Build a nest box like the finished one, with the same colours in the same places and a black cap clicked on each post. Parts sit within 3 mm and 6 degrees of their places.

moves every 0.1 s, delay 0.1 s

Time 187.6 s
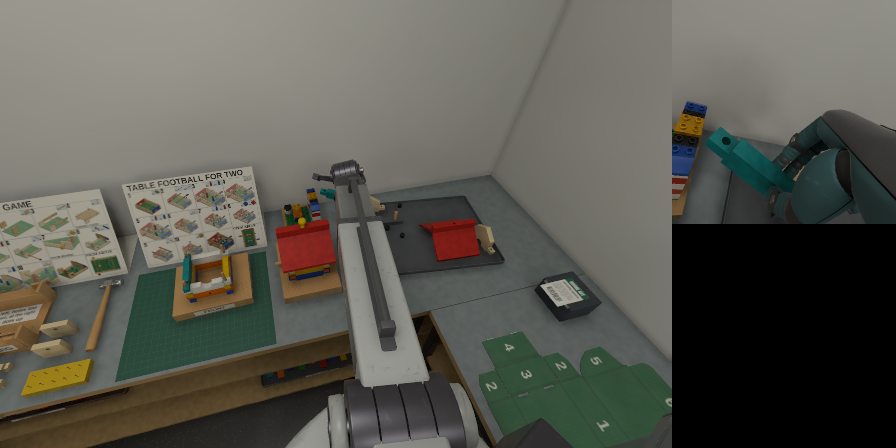C546 R501676453492599511526492596013t515535621i523563622m507562622r492528565l483531557e504628395 E464546

R458479476502509504500
R458480476501509504500i499491498m499489495r499501498l501500500
R459480476500510504500
R459481475500510503500
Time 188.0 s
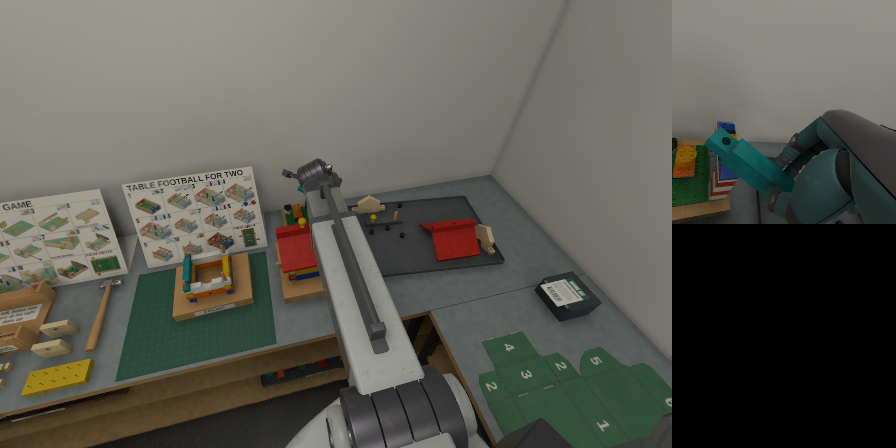C546 R482667442488598515540490591013t515535621i523563622m507562622r492528564l483531557e487621383 E464546

R458481474499510502500
R457482474498510502500
R457484475498510502500
R457486475497511501500
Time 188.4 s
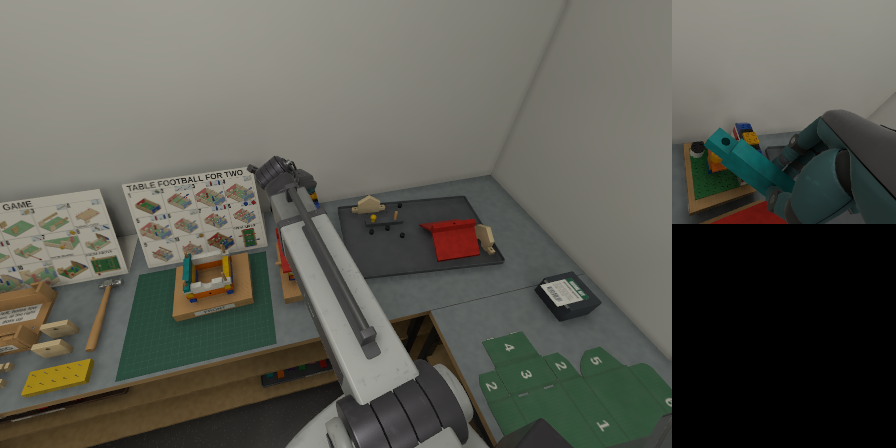C546 R464658430487598517555492583013t515535621i524563623m507562622r492529564l483531556e469613374 E464546

R456487474496511500500
R456491474494512499500
R455494474494512498500
R455499474493512497500
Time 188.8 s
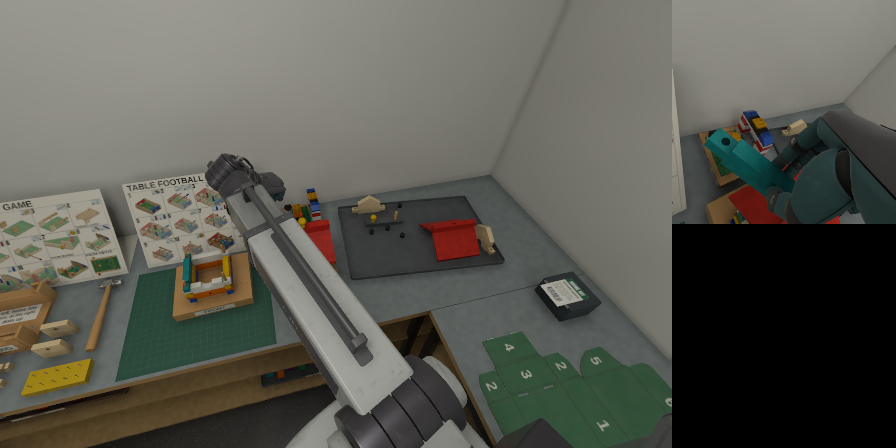C546 R445652418490598515569496573013t515535621i524563623m507562622r492529564l483531556e448608368 E464546

R455505474492513497500
R456513475493514497500
R458520476493514496500
R463529479493513496500
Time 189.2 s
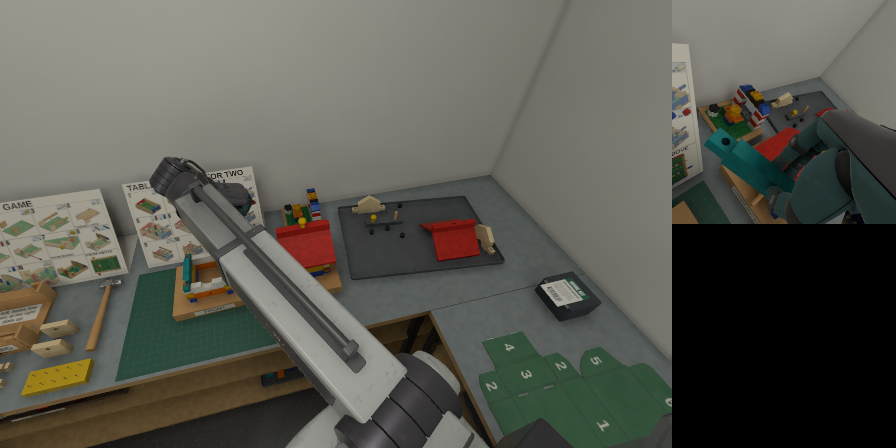C546 R426654405497600508582498557013t515535621i524563623m507562622r492529564l483531556e425607365 E464546

R468537483494512497500
R476543487496511498500
R483545491497510499500
R490540495498508500500
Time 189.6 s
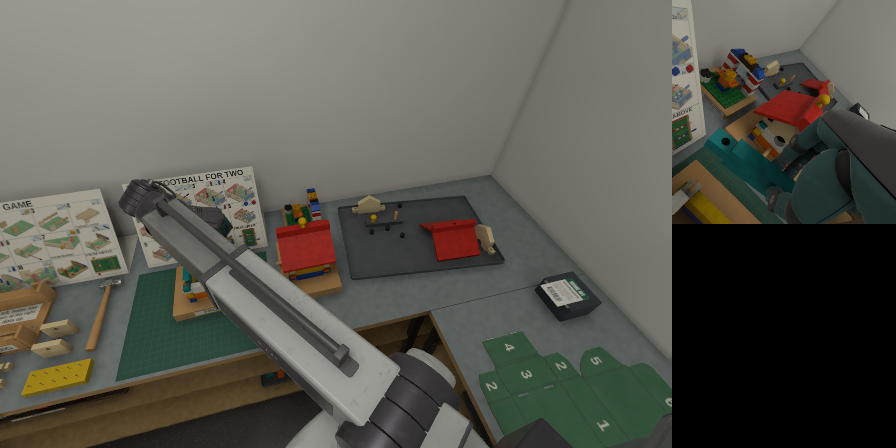C546 R412670396503600501591496541013t515535621i524563623m507562622r492529564l483531556e406620365 E464546

R494533498499505500500
R498523499499503500500
R500513500499502500500
R501505501
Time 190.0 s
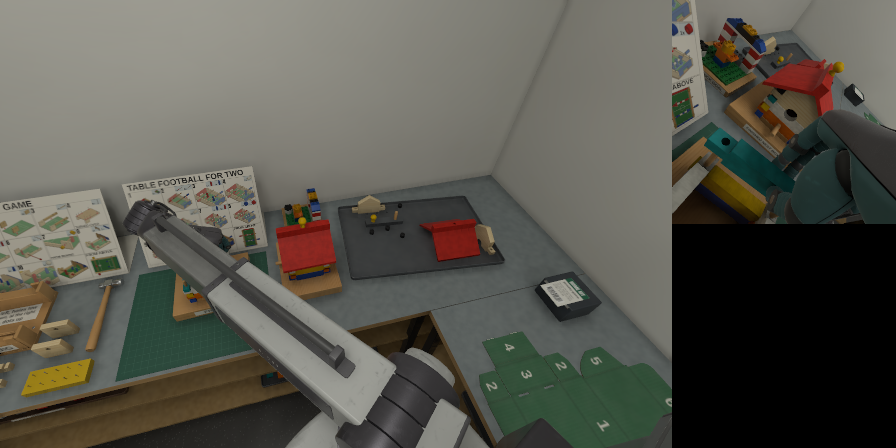C546 R409684394504600499595496532013t515535621i524563623m507562622r492529564l483531556e401633367 E464546

hold
R500500501
R500500501
hold
hold
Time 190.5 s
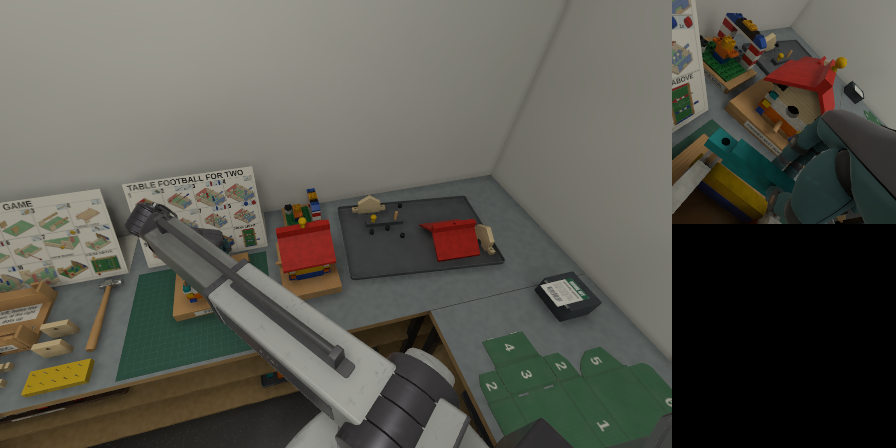C546 R409686394504600499595496532013t515535621i524563623m507562622r492529564l483531556e401634367 E464546

R502500502
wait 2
R501499501
Rt501516494l500500501
hold
